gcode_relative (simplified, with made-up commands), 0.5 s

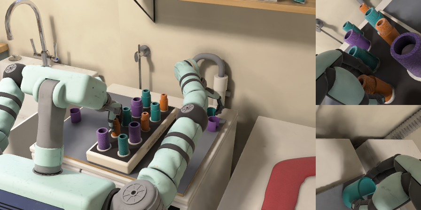R 760 -251 899, 0 0 -100, 36 -93 0, 31, tips 13 18 104, 18 62 105, 4 61 105. L 492 11 943, 1 0 -100, -100 0 -1, 25, tips 13 -20 104, 18 -58 105, 3 -58 105. Base. Camera -369 -474 1591, 81 31 -50, 36 -93 -1

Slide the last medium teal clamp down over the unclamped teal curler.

T1 G91 G1 X-25.1 Y12.9 Z51.7 A-0.2 B0.0 C17.2 S17.8
T1 M100 (thumb) -1.4 -18.6 6.2
T1 M100 (index) 0.4 12.4 3.6
T1 M100 (middle) -0.7 6.5 2.0
T2 G91 G1 X-0.8 Y0.0 Z3.4 A0.0 B0.0 C0.0 S30.0
T2 M100 (thumb) -0.2 10.4 1.7
T2 M100 (index) 0.6 -8.2 0.9
T2 M100 (middle) -0.3 -5.5 1.0
